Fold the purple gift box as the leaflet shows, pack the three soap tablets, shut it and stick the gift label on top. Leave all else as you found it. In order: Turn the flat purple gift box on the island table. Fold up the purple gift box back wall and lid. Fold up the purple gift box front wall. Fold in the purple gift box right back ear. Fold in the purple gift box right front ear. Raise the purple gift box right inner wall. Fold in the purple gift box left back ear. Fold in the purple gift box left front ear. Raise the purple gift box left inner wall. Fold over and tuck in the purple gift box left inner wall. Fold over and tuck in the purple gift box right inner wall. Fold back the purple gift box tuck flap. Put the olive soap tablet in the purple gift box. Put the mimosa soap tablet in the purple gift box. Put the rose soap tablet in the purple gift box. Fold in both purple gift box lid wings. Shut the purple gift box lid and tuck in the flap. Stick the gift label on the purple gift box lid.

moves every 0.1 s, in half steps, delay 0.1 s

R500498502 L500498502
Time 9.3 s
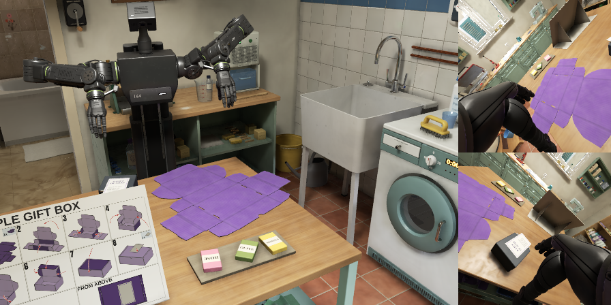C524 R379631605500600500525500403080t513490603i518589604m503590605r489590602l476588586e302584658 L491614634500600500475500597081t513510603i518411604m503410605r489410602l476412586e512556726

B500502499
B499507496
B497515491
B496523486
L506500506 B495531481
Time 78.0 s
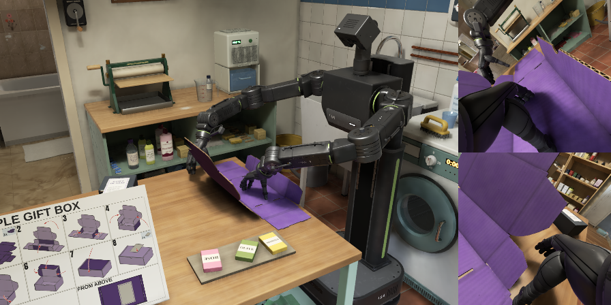C524 R469679614520596480429500430080t512489603i517589604m503590605r489590603l477585587e524630697 L521687579498600501561502421081t512511603i517411604m502409604r489410602l476412586e603624541

Lm503502501
Lt500499500m503502502
hold
R500500500
Lt500498501m503502503
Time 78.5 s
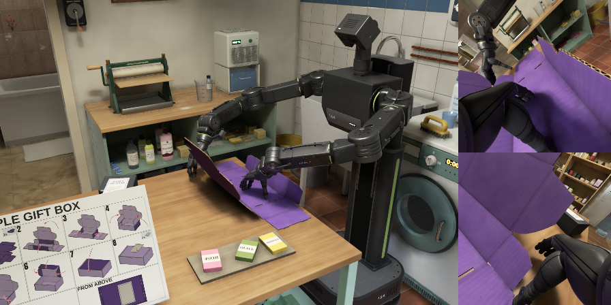C524 R469681614519596480428500430080t512489603i517589604m503590605r489590603l477585587e525631696 L520687579498600502561503421081t513512603i517411604m502410604r489410602l476412586e603625541

hold
Lt501497501
R518500509502500500500 Lm504502502
R543498520504500504500e500486546
R567496533506500506500 Lt500497501
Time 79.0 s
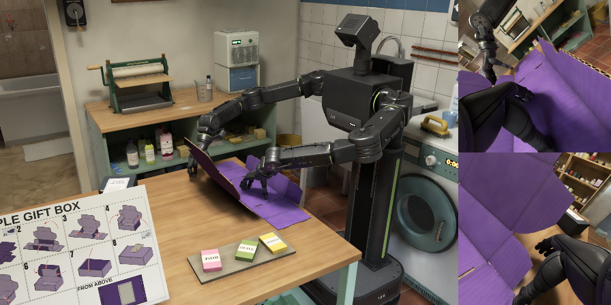C524 R471681615518596481428500430080t512489603i517589604m503590605r489590603l477585587e525631698 L520686579497600502561503421081t513511603i517411604m503410605r489410602l476412586e603625541

R583494539508500506500 Lm503503502
R591494531510500508500
R591490517512500510500
R592490491516498513500
R587488469519498517500i502497502 Lt499496501
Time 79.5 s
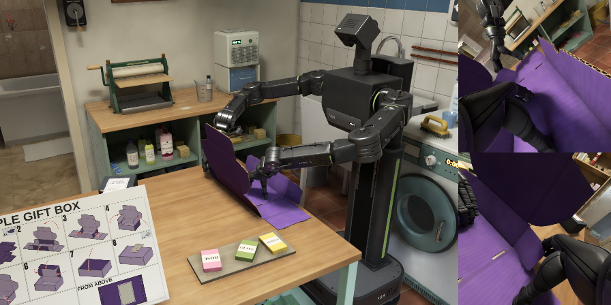C524 R485679620512598486428499431080t512489603i516591603m503590605r489590603l477585587e526628710 L520686579497600502561503421081t513511603i517411604m503410605r489410602l476412586e603625541

R578494445519498517500i502497501
R567502428521498519500
R551510422517498515500e487502415 Lt500496501
R537518423e491506416 Lt500495501
R520518439i503505498e495504432
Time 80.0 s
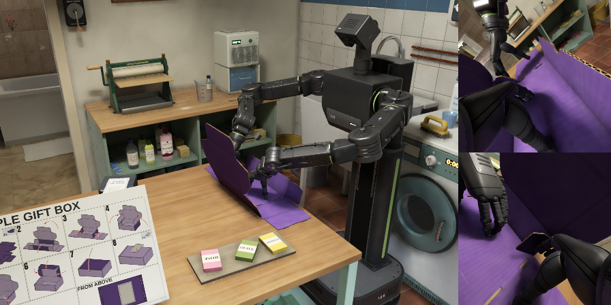C524 R499679609501600499428500430080t512489603i517583606m503590605r489590603l477585587e525627703 L520686579497600502562503421081t513511603i517411604m503410605r489410602l476412586e603625541

R509514462i502507498e499508462 Lt500494501m504504502
Ri502508498e501506484
Ri501507498 L504518504
Ri500505498 Lm503505502
Lt499497500
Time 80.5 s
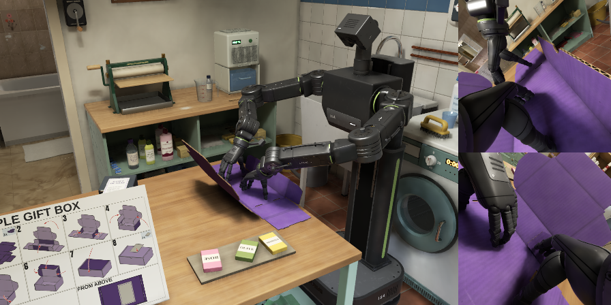C524 R500681603500600500429500430080t512489603i519590604m503589605r489590603l477586587e524628695 L520686579498600502562503421081t513509603i517411604m503409605r489410602l476412586e603624541

Lm503506502
hold
R500500504i499501500
R498500506i499500500
Ri499499500 Lm503506501
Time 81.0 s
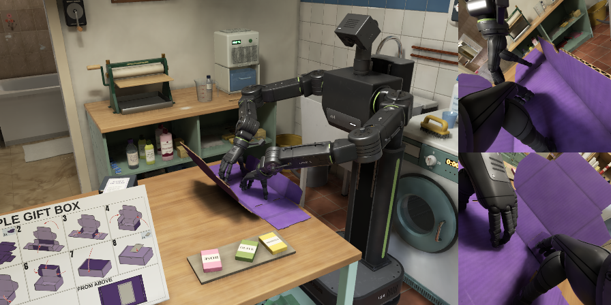C524 R500681603500600500429500430080t512489603i518592603m503589605r489590603l477586587e524628695 L520686579498600502561503421081t513509603i517411604m503409605r489410602l476412586e603624541

hold
R500500502i499500500 Lm503507502
Ri500502499
hold
hold
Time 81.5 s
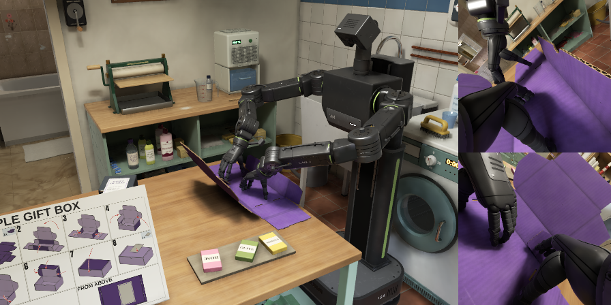C524 R500681604500600500429500430080t512489603i517588605m503589605r489590603l477586587e524628695 L520686579498600501561502421081t513510603i517411604m503409605r489410602l476412586e603624541

Lt499496501
Lm503508502
R506480504i501504499
R514450509498500502500i501505498
R523422519490502512500 Lt499496501
R533408531477504525500 Lm503508503
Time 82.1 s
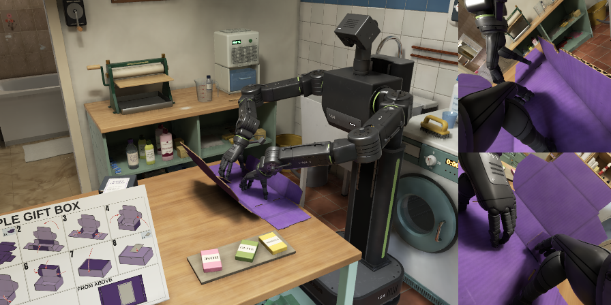C524 R501678604500600500429500430080t512489603i518589604m503589605r489590603l477586587e524627696 L520686579498600502561503421081t513510603i517411604m503410605r489410602l476412586e603624541

R542402546462506541500i500501500e511486588
R552402560454508550500i500498501
R559422584452508550500
R566452611458506542500
R565494627469502531500
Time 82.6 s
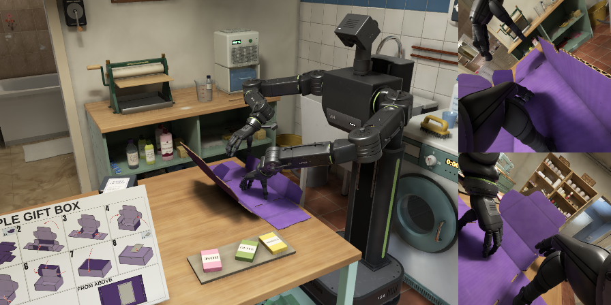C524 R508660613474594479430467437080t512489603i518590604m503589605r489590603l477586587e526625713 L520686579497600502561503421081t513510603i517411604m503410605r489410602l476412586e603625541

R557530626477500523500
R540564598485500515500
R520590557e542528554 Lm504508502
R491590514e514530509 Lm504508502
R461570481e491524478
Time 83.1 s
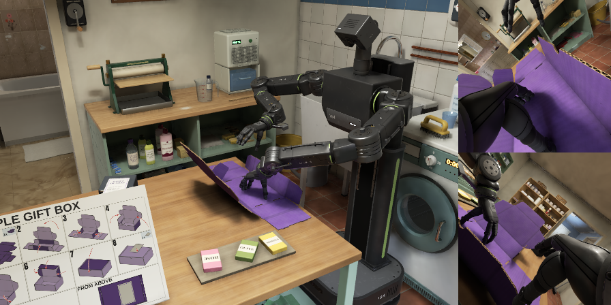C524 R517665633459584464437445445080t512489603i518589604m503589605r489590603l477587587e538630736 L520686579497600502562503421081t512510603i517411604m503410605r489410602l476412586e603625541

R437540462e479518461
R426518453e474508455
R424504447
R428496439
R443494430
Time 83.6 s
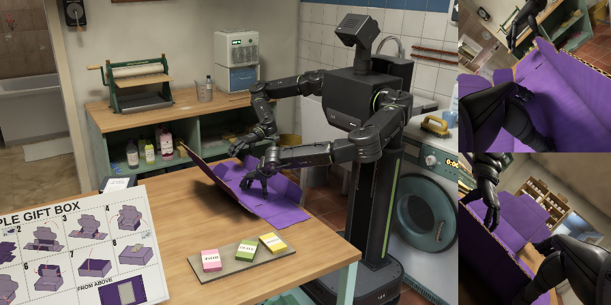C524 R505674626459584464437446445080t512489603i518589604m503589605r489590603l477587587e534634728 L520686579497600502562503421081t513510603i517411604m503410605r489410602l476412586e603624541

R461494420500500500500
R487494415t501502501
R513494414t501503501e475516417
R539498423e481516423
R561502434t501503501
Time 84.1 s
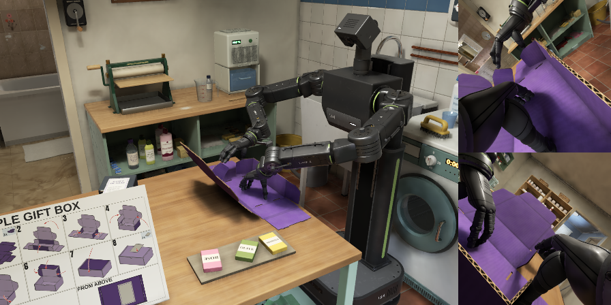C524 R499673612459584464437446444080t512488603i518589604m503589605r489590603l477587586e530636716 L520686579497600502562503421081t513510603i517411604m503410605r489410602l476412586e603624541

R572506451
R577510467
R561494480
R533468487
R500442496502496498500t501499500e488466498
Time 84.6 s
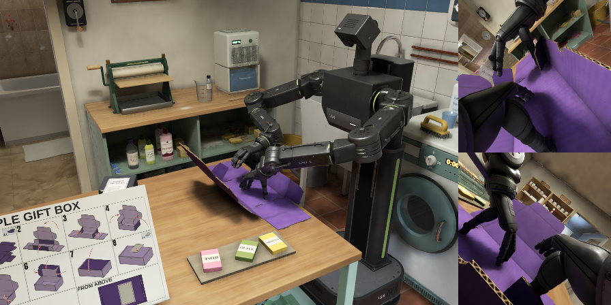C524 R512674603459584464437446445080t512492604i518589604m503589605r489590603l477587586e529640705 L520686579497600502562503421081t513510603i517411604m503410605r489410602l476412586e603624541

R478428507506490494500t501498500e483438519
R463426521512484488500t501498499e485422535
R455426532517478485500t501498499
R459438532515480485500
R471456525510484488500t500499500
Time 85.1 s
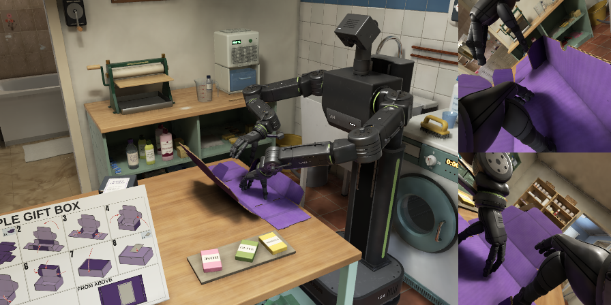C524 R509662604465587466439451438080t513490603i518589604m503589605r489590603l476587586e526630709 L520686579497600502562503421081t513509603i517411604m503410605r489410602l476412586e603624541

R485474513
R494488506502496496500
hold
hold
hold
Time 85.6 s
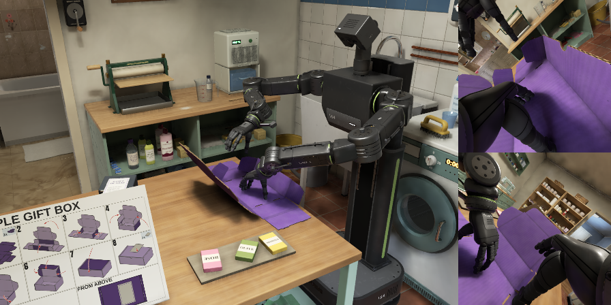C524 R505656607472591468441458431080t513489603i518589604m503589605r489590603l476587586e526623713 L520686579497600502562503421081t513509603i517411604m503410605r489410602l476412586e603625541

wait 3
R502502498
hold
Lt500497500
hold
Lm503509502
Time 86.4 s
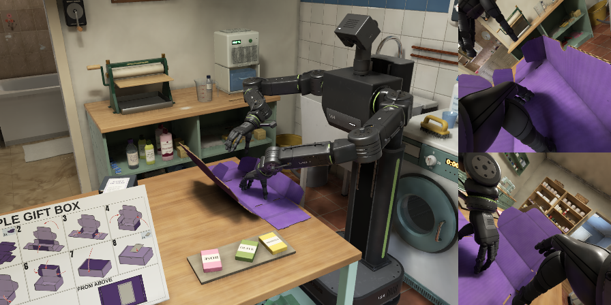C524 R506656607473591468441458431080t513489603i518589604m503589605r489590603l476587586e526624713 L520686579497600502562503421081t513509603i517411604m503410605r489410602l476412586e603625541

Lt500496501
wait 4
Lt500496501
hold
hold
Lt500497501
hold
R495504528500496500500
R487510578502486500500 Lm503508502
R479516627502478500500
R474520659502472498500
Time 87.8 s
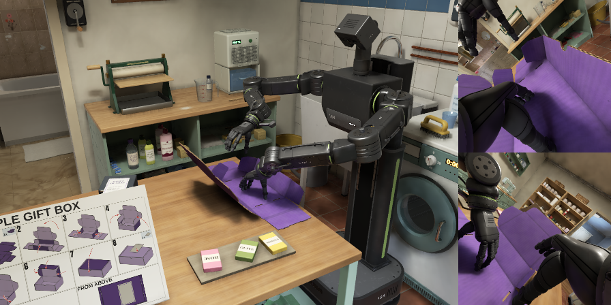C524 R505657611473591468442458430080t513489603i518589604m503589605r489590603l476587586e527623717 L520686579498600502561503421081t513510603i517411604m503410605r489410602l476412586e603624541

R470522669504470498500
R466524669510468500500
R458526655522468505500
R449528632540466511500
R444532604557464518500e509476514
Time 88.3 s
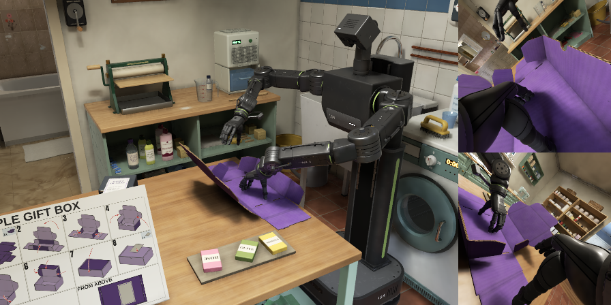C524 R499662642480593469458463417080t513489603i518589604m503589605r489590603l476587586e543617744 L520686579498600502561503421081t513510603i517411604m503411605r489410602l476412586e603625541

R443534580569464523500e486482487
R444536564575464525500e471484471
R444538558577466525500e465486461
R444538554577468527500e464488457 Le490504508
R446536552575470527500e464490455
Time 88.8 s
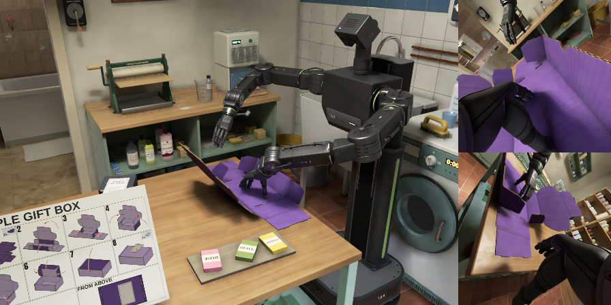C524 R488669660470595503483498402080t513489603i518589604m503589605r489590603l476587586e542613743 L520686579498600502561503421081t513509603i517411604m503411605r489410602l476412586e603624541

R454530542563474522500e471492463
R469518529543482516500
R483510515526490509500 Lm503507503
hold
hold
